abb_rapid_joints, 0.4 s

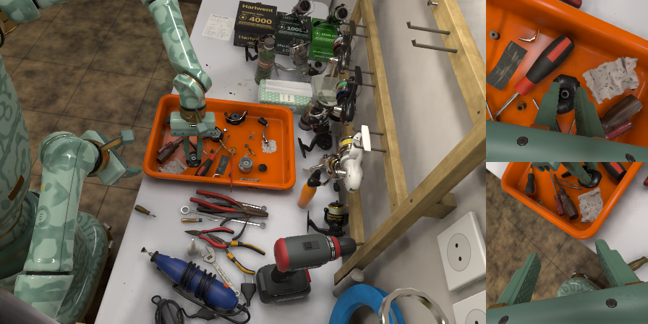R joints 68 17 -76 123 -160 88 25, 383 97 127, 19 60 -78, 75 -60 -28, 69. L joints -65 139 44 99 -83 43 -46, 520 204 34, 6 -30 -95, -98 -21 1, 20. Torso joints 237. Camera 641 -370 822, 2 59 -81, 99 11 10
T_ROB_R: MoveAbsJ [67.8,16.8,-76.0,123.3,-159.6,88.2,25.5], vmax, fine, tool0;
T_ROB_R: g_MoveTo 69.1;
T_ROB_L: MoveAbsJ [-65.0,139.5,44.2,98.8,-82.8,42.6,-45.9], vmax, fine, tool0;
T_ROB_L: g_MoveTo 20.0;
Set_torso [237.0];

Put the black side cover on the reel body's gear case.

T_ROB_L: MoveAbsJ [-66.2,139.6,44.5,97.8,-82.3,41.8,-46.6], vmax, fine, tool0;
